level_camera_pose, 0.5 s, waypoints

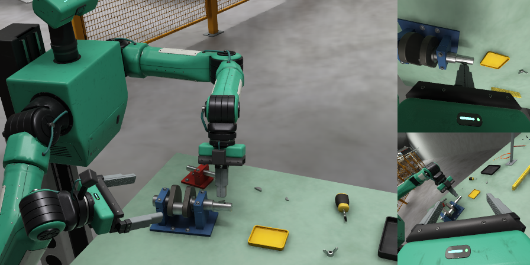R -172 650 920, 79 29 55, 49 24 -84, 110. L -13 812 1150, -9 93 -36, 97 -1 -25, 0. Camera 918, -4 48 87, 100 9 0
R457662480579529555549524416110 L497703537491593464597499475000

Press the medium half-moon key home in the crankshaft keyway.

L497701537492595469597500475000
